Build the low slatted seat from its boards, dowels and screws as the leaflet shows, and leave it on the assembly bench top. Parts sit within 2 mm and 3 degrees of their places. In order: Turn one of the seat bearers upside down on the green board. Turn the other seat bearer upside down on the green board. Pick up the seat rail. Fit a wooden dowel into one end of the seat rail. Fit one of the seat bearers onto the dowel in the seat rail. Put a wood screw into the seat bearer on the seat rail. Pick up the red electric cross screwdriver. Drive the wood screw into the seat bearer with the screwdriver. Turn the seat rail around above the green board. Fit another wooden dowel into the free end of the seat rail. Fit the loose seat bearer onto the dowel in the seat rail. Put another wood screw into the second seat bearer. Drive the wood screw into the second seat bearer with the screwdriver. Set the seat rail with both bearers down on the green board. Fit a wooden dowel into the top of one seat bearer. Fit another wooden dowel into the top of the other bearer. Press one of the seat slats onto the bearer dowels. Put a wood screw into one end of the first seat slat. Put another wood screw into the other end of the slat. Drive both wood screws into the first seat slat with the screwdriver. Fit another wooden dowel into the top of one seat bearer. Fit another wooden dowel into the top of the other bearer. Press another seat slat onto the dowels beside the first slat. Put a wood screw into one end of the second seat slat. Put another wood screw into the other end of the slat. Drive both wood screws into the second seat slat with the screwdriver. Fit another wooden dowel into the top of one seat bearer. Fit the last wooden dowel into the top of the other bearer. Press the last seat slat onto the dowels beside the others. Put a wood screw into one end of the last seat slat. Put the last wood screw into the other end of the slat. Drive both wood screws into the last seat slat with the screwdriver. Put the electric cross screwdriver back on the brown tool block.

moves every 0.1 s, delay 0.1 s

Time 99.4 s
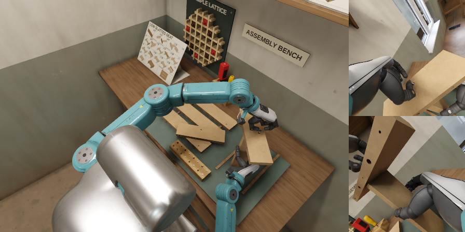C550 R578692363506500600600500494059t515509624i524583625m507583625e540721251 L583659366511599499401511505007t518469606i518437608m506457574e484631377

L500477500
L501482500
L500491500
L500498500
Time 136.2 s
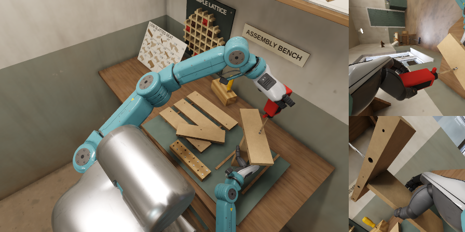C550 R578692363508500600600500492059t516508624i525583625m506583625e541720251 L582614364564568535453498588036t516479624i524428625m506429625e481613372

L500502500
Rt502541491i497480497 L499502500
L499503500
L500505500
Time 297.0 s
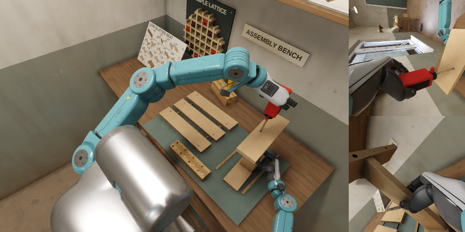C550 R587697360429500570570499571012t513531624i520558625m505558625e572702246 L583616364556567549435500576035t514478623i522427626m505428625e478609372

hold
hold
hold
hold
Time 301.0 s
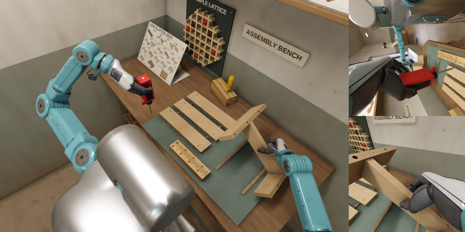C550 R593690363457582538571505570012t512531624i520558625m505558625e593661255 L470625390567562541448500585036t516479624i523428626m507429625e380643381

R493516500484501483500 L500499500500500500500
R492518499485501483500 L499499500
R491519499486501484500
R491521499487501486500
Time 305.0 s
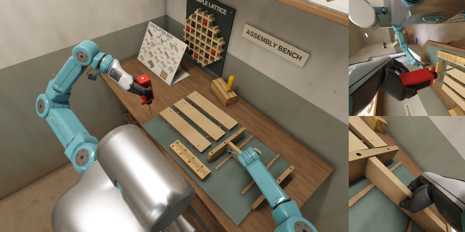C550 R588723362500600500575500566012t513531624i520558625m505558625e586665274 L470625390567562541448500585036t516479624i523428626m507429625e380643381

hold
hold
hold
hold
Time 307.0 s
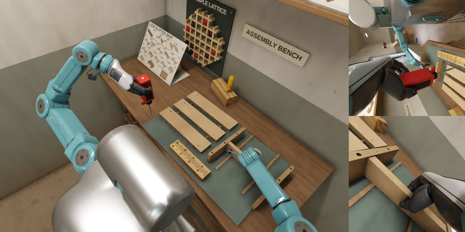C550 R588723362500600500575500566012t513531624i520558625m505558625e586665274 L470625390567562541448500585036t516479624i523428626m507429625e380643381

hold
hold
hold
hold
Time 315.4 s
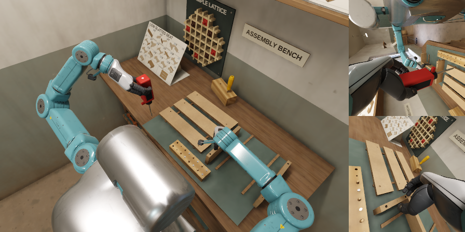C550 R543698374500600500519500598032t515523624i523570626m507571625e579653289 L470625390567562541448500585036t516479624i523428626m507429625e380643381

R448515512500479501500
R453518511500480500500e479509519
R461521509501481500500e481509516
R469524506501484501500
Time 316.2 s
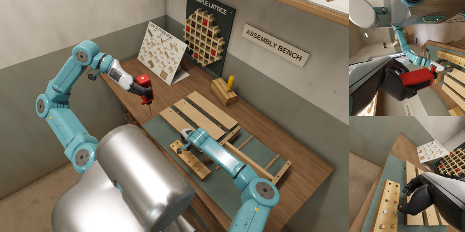C550 R512714381500600500473500596032t515523624i523570626m507571625e565662301 L470625390567562541448500585036t516479624i523428626m507429625e380643380

hold
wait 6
R500499500t500503500i500496500m500496500
Rt500505500i500495500m500495500
Ri500495500m500495500
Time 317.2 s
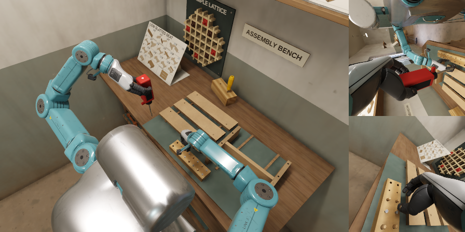C550 R512715381500600500473500596030t515524624i523569626m507570625e565663301 L470625390567562541448500585036t516479624i523428626m507429625e379643380

R500500500t500504500i500496500m500495500
Rt500503499i500498499m500498499
Rt501515496i499492498m499493497
R500502500t500502500i500498500m500498500
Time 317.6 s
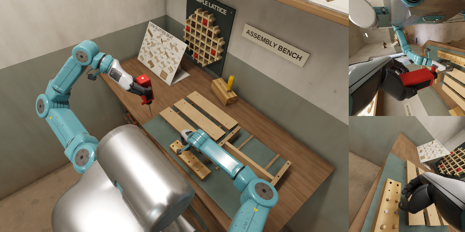C550 R512715381500600500473500596019t515529624i523563625m507563625e565663301 L470625390567562541448500585036t516479624i523428626m507429625e379643380

R499510501t501512496i499494498m500493498
R499517501t500494502i501503501m500502501
R500518500m500503501
R500513500
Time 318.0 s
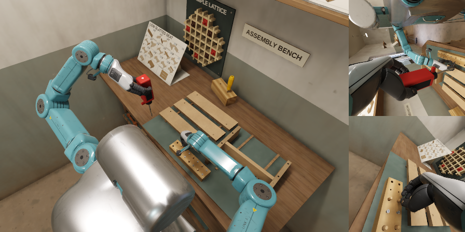C550 R512719381500600500473500596005t516539622i523558624m506558623e564665301 L470625390567562541448500585036t516479624i523428626m507429625e379643380

R500507500m500502501
hold
hold
Rt500501500i500499500m500499500
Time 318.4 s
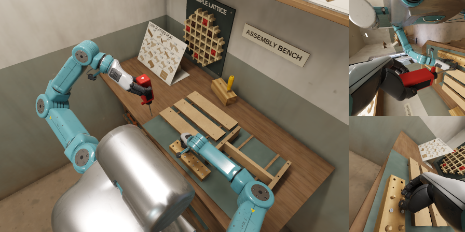C550 R512722381500600500473500596016t515531624i524562625m506563625e564667301 L470625390567562541448500585036t516479624i523428626m507429625e380643380

Rt500505500i500495500m500495500
hold
Rt500505500i500495500m500495500
Rt500504500i500495500m500495500
Rt500504500i500495500m500495500
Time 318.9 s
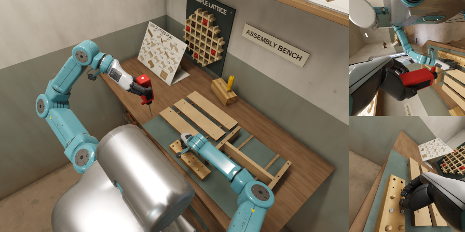C550 R512722381500600500473500596007t516536624i524557626m506558625e564667301 L470625390567562541448500585036t516479624i523428626m507429625e380643380

Rt500501500i500494500m500495500
Rt500502499i499499499m500500499
Rm500501499
Rt500506499i499498499m500499500
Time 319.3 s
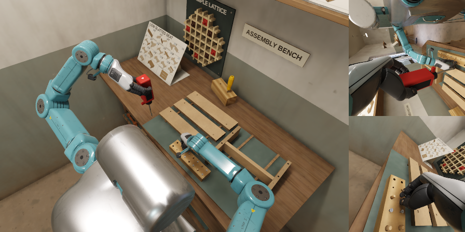C550 R512722381500600500473500596000t515537625i524553626m506552625e564667301 L470625390567562541448500585036t516479624i523428626m507429625e379643380

Rt500505499m500498500
R500498500
R500496500
R500493500
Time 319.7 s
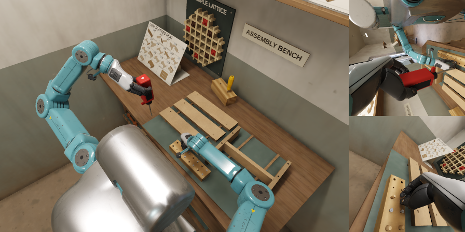C550 R512722381500600500473500596000t515539624i524554626m506552625e564667301 L470625390567562541448500585036t516479624i523428626m507429625e379643380

R500489500
R500485500
R500481500
R502475499e505484500
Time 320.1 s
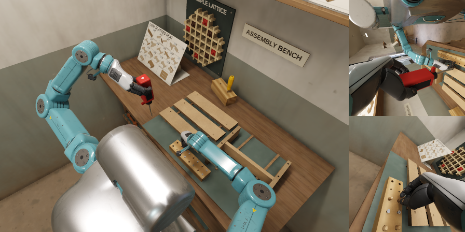C550 R512718381500600500473500596000t515539624i524553626m506552625e564665301 L470625390567562541448500585036t516479624i523428626m507429625e379643380

R506470498500501500500e507480499
R517468496500503500500
R531468494500506500500
R543470491500508500500
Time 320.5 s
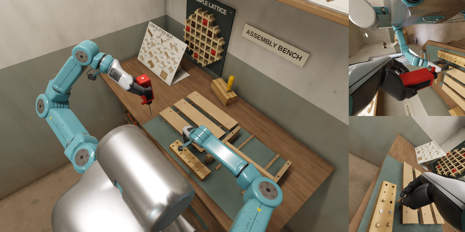C550 R515706381500600500475500597000t515539624i524553626m506552625e567658300 L470625390567562541448500585036t516479624i523428626m507429625e379643380

R550472490500508501500
R554476489499508500500
R556480488499508500500e522487474
R557483488500508500500e521489472
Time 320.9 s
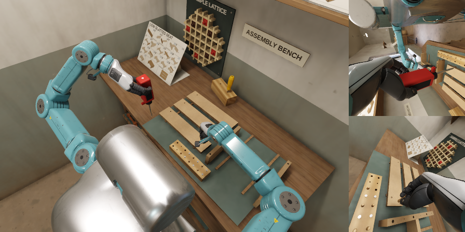C550 R535694377500600500486500599000t515539624i524553626m506552625e577652291 L470625390567562541448500585036t516479624i523428626m507429625e379643380

R558487488500507500500e518493473
R559489488500507500500
R559491488500507500500
R559494488499507499500
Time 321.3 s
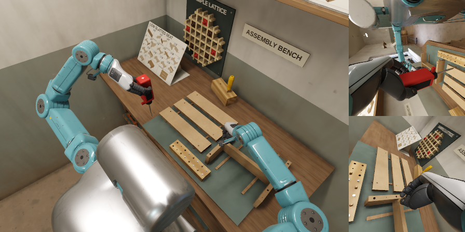C550 R559688372499600500497500600000t515539624i524553626m506552625e585649279 L470625390567562541448500585036t516479624i523428626m507429625e380643380

R560497488499507499500
R560499488500508500500
R560502487500508500500e506499485
R559504487500507499500
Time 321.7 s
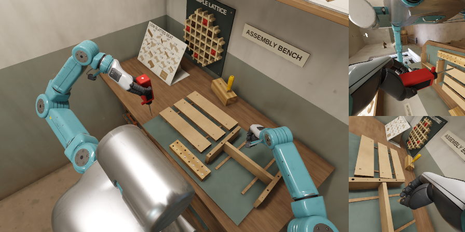C550 R584687367499600500508500600000t515539624i524553626m506552625e589649271 L470625390567562541448500585036t516479624i523428626m507429625e380643380

R559507488500507499500
R557511488500508500500
R554514489500509500500
R549517490500508499500
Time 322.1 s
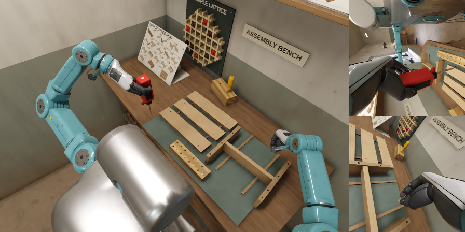C550 R612690361499600500520500598000t515539624i524553626m506552625e590651269 L470625390567562541448500585036t516479624i523428626m507429625e380643381

R542518492500507499500
R533520493500506499500
R524521495500505499500
R515520497
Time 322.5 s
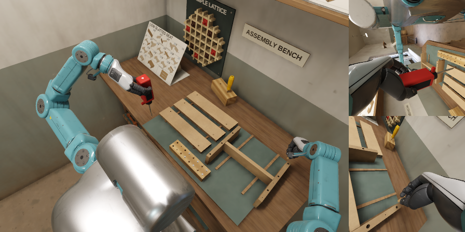C550 R627697358499600500528501596000t515539624i524553626m506552625e589653271 L470625390567562541448500585036t516479624i523428626m507429625e380643381

R506518499500502500500
R501512500
hold
hold
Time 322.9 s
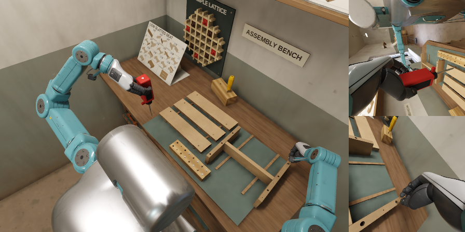C550 R631704357499600500532501595000t515539624i524553626m506552625e588657273 L470625390567562541448500585036t516479624i523428626m507429625e380643381

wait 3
R500500500
hold
hold
R500502499504500499500
R500504498507500498500
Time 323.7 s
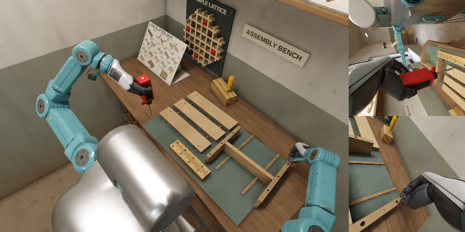C550 R631704357500600500532500595000t515539624i524553626m506552625e588657273 L470625390567562541448500585036t516479624i523428626m507429625e380643381

R500505497507500498500e506505482
R499504498506500499500
hold
hold
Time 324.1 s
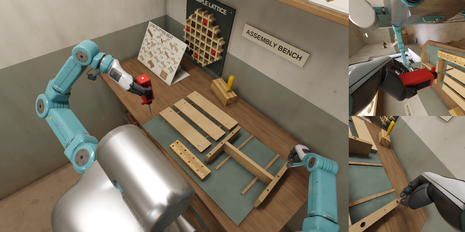C550 R631706357502600510532490594000t515539624i524553626m506552625e590659266 L470625390567562541448500585036t516479624i523428626m507429625e379643380

R500500500
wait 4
R500501499502500499500
R499501499503500498500
R499500499503500498500
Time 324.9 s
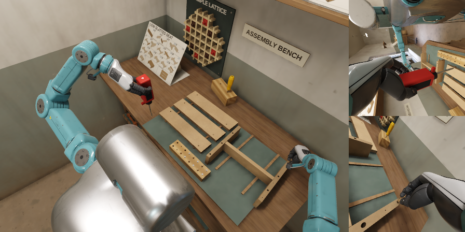C550 R631706357503599511531488594000t515539624i524553626m506552625e590660265 L470625390567562541448500585036t516479624i523428626m507429625e379643380

R499500499502500498500
hold
hold
hold
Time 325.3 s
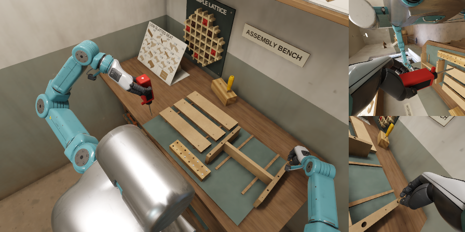C550 R631707356505599514531485594000t515539624i524553626m506552625e591661262 L470625390567562541448500585036t516479624i523428626m507429625e379643380

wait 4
R500501500
hold
R501502500
R501503500
R500503500
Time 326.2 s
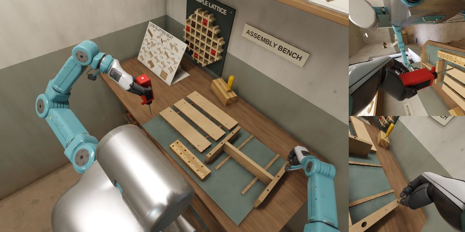C550 R631707356505599514531485594000t515539624i524553626m506552625e591661262 L470625390567562541448500585036t516479624i523428626m507429625e379643380

R500503500
R500503500
R500503499
hold
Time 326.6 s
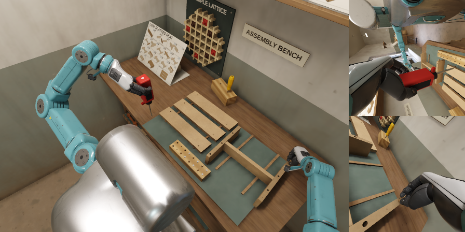C550 R631708357505599514531485594000t515539624i524553626m506552625e591661262 L470625390567562541448500585036t516479624i523428626m507429625e379643380

hold
hold
hold
hold
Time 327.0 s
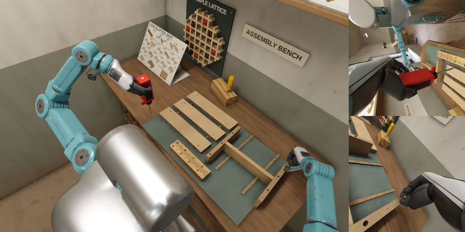C550 R631708356505599514531485594000t515539624i524553626m506552625e591661262 L470625390567562541448500585036t516479624i523428626m507429625e379643380

hold
hold
hold
hold
